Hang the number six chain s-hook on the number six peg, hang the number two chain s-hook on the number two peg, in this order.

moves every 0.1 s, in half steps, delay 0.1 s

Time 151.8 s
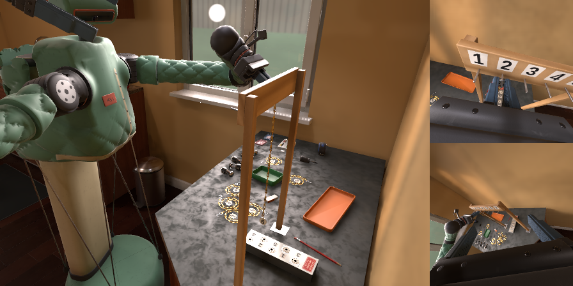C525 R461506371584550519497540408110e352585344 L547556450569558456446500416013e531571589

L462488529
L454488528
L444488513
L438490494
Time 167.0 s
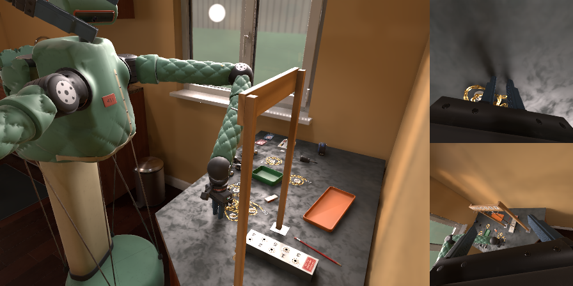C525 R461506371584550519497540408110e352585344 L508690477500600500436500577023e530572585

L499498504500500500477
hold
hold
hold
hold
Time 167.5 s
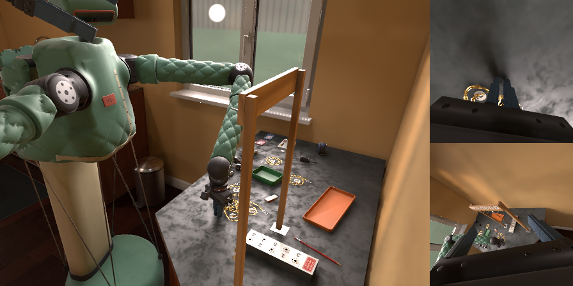C525 R461506371584550519497540408110e352585344 L508690477500600500436500577000e531572585

hold
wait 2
L497486501500500500510
L499474504500500500514
L500456513
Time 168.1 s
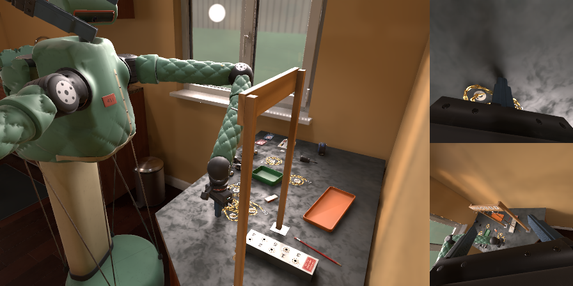C525 R461506371584550519497540408110e352585344 L507689477500600500436500577013e531571585

L501446526500500500534
L504444548
L504452565500500500537
L507458573e499468561
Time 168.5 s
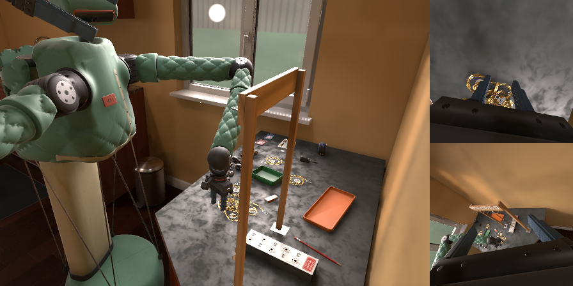C525 R461506371584550519497540408110e352585344 L508679484500600500436500577058e531564596

L506464566500500500511e497472554
L505472549
L502480530
L499490515
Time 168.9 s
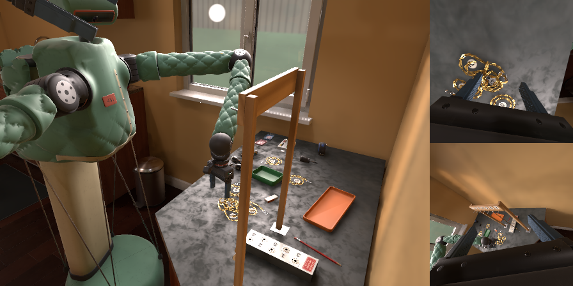C525 R461506372584550519497540408110e352585344 L509673495500600500436500577080e530558606

hold
hold
hold
L499498502500496500460
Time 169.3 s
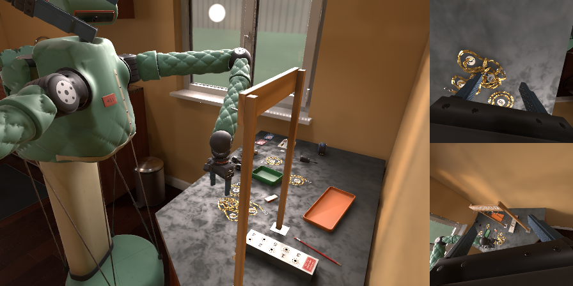C525 R461506371584550519497540408110e352585344 L510672496500600500436500577080e530558606

L499498502500492500460
L498502499500486500460
L499504497500478500464
L498506495500472500500
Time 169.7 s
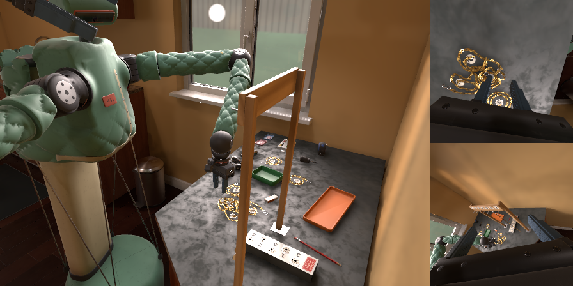C525 R461506372584550519497540408110e352585344 L510673496500600500429500571021e530559606

L498506495500470500500
L497508497498470499500
L497506497498470499500e501514485
L497506497500468500500
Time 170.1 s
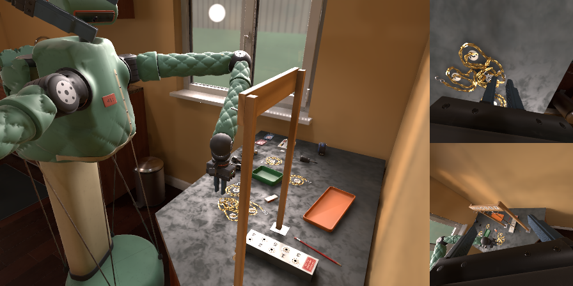C525 R461506371584550519497540408110e352585344 L509675495500600500416500554021e530562605

L498506495500470500500
L498508495500470500500
L498508495500470500500
L498506495500468500500
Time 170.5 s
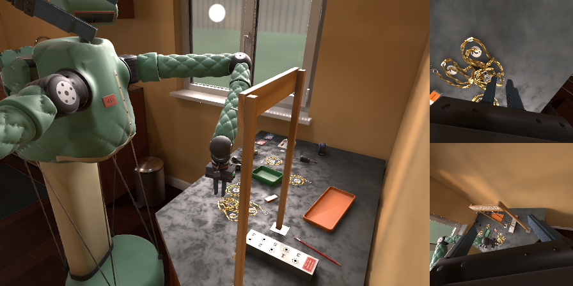C525 R461506371584550519497540408110e351585344 L509677493500600500406500534021e531564604

L497506497498468499500
L497506497498468499500e501512485
L497506497500470500500
L498506495500470500500
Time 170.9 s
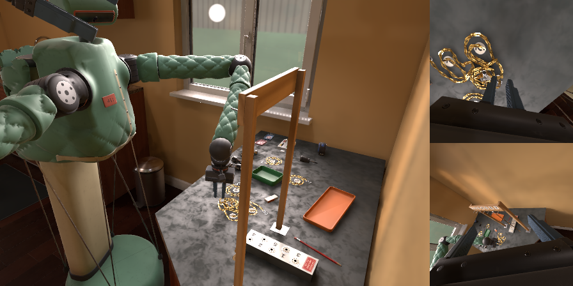C525 R461506372584550519497540408110e352585344 L509679492500600500401500512021e531566602

L498508495500470500500
L500506496498468499500
L498506495498468499500
L497508497500470500500
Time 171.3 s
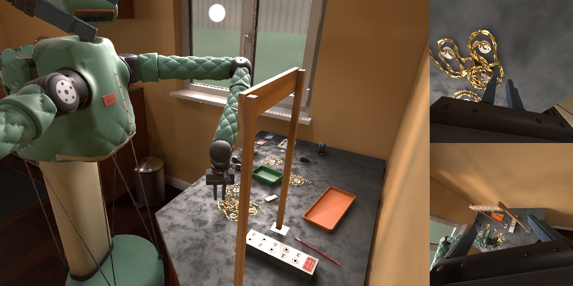C525 R461506371584550519497540408110e352585344 L509681490500600500401500490021e531569602

L498506495500470500500
L500506496500470500500
L499508497500472500500
L498514499500478500500e500516483
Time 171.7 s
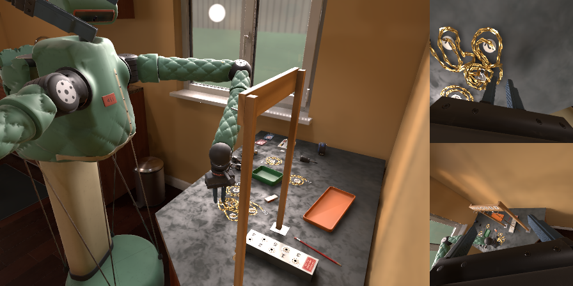C525 R461506371584550519497540408110e352585344 L509683489500600500405500470021e531572601

L496520499500486500500
L498522499
L497522501498498499500
L499518502
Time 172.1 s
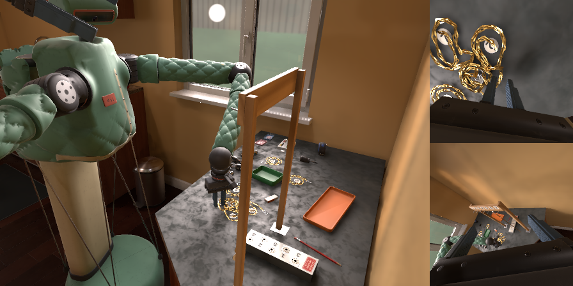C525 R461506371584550519497540408110e352585344 L509688489500600500407500463021e531575600

L499514502
L499508502
hold
hold
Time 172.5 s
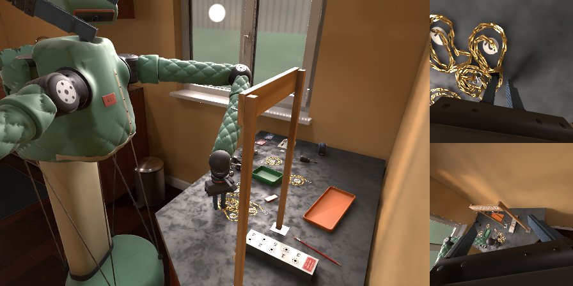C525 R461506371584550519497540408110e352585344 L509690489500600499407500463021e531576599

L497498501500500500479
hold
hold
L499496504
hold
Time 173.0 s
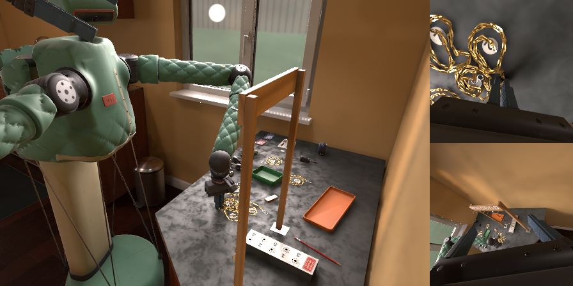C525 R461506371584550519497540408110e352585344 L509690489500600499407500463006e531576599

hold
hold
L499492502
L500482500
L504468501501500498500
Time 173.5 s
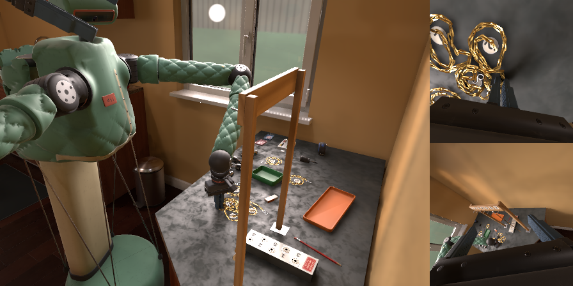C525 R461506371584550519497540408110e352585344 L509689489500600499407500463006e531576600

L511456504
L523448508
L530446511e501468513
L531440514e499466515
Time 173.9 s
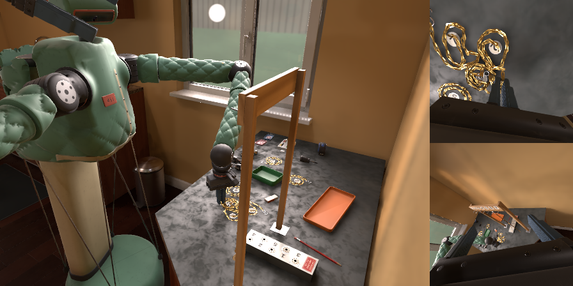C525 R461506371584550519497540408110e352585344 L512681489501600500407500463006e531569603

L528436510e498466510
L517432506e498468510
L508432503e499466504
L503438503
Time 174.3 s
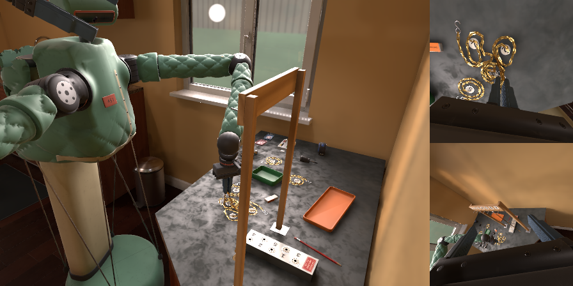C525 R461506372584550519497540408110e352585344 L517668491501600500407500463006e530561607

L501446503
L499462502
L499474502
hold
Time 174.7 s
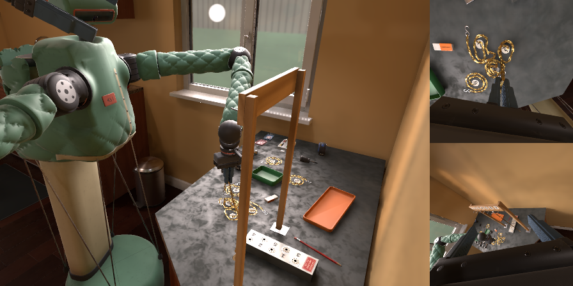C525 R461506371584550519497540408110e352585344 L517659491500600500407500463006e530557608

hold
hold
hold
hold
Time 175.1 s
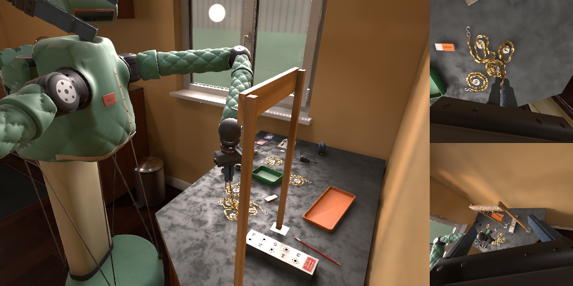C525 R461506371584550519497540408110e352585344 L518658491500600500407500463006e530556608

hold
hold
hold
hold
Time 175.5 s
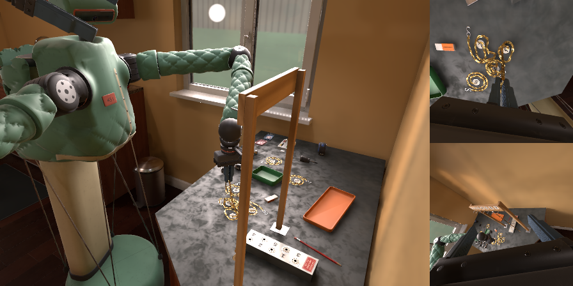C525 R461506371584550519497540408110e352585344 L518658491500600500407500463006e530556608

hold
hold
hold
hold
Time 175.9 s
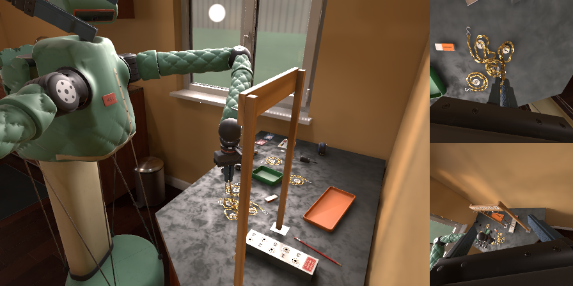C525 R461506371584550519497540408110e352585344 L518658491500600500407500463006e530556608

hold
hold
hold
hold
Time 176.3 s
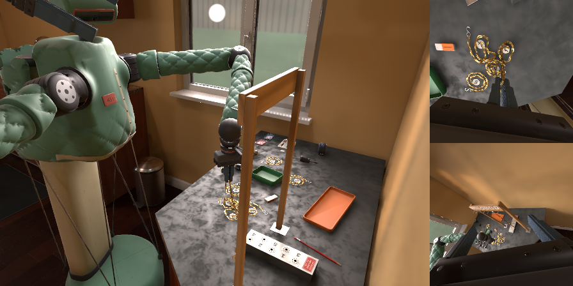C525 R461506371584550519497540408110e352585344 L518658491500600500407500463006e530556608

hold
hold
hold
hold
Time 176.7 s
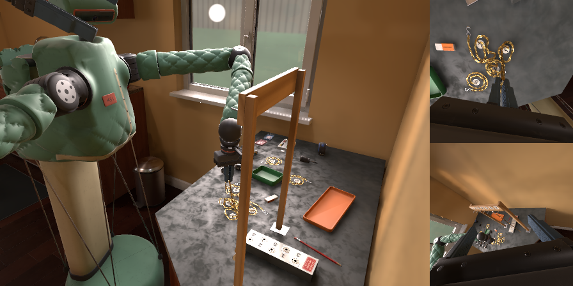C525 R461506371584550519497540408110e352585344 L518658491500600500407500463006e530556608

hold
hold
hold
hold
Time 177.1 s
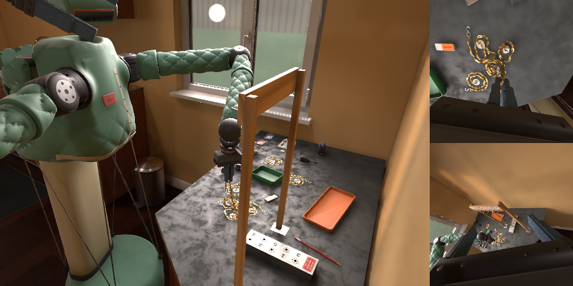C525 R461506371584550519497540408110e352585344 L518658491500600500407500463006e530556608

hold
hold
hold
hold
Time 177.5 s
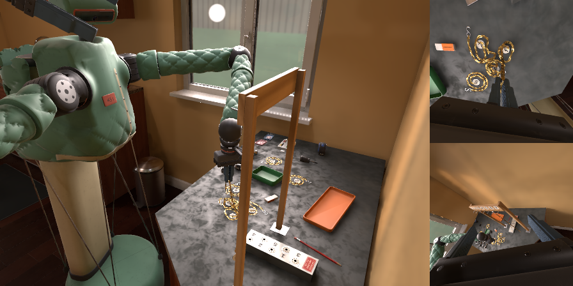C525 R461506371584550519497540408110e352585344 L518658491500600500407500463006e530556608

hold
hold
hold
hold
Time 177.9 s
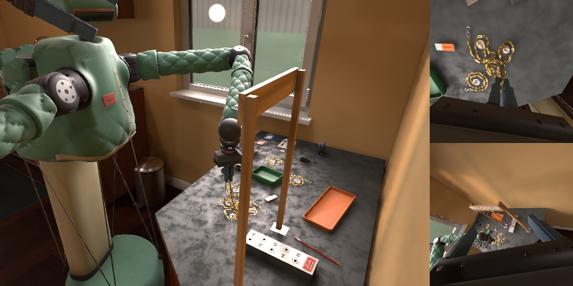C525 R461506371584550519497540408110e352585344 L518658491500600500407500463006e530556608

hold
hold
hold
hold
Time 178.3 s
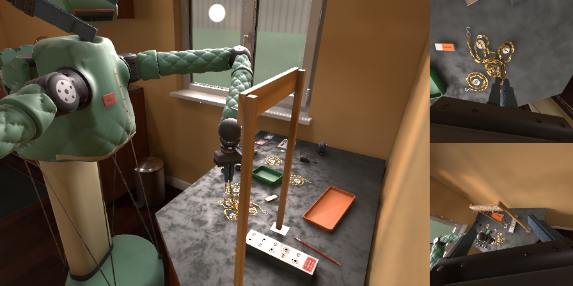C525 R461506371584550519497540408110e352585344 L518658491500600500407500463006e530556608

hold
hold
L494500500
L488504498
